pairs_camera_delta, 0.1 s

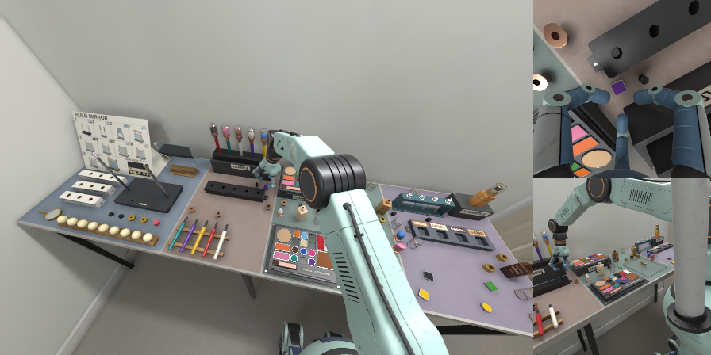R -2 17 855, -17 63 76, -35 -76 55, 37, tips 0 -27 132, 22 13 132, -23 13 132. Base. Camera 713, 0 -66 -75

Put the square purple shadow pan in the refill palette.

position x=+0 y=+13 z=+15 rotation rx=+0.1 ry=+0.0 rz=+0.0 grip=-2 thumb thumb_x=+0 thumb_y=+1 thumb_z=+0 index index_x=-1 index_y=-1 index_z=-1 middle middle_x=+1 middle_y=-1 middle_z=-1 | base forward=+0 left=+0 turn_left=+0.0
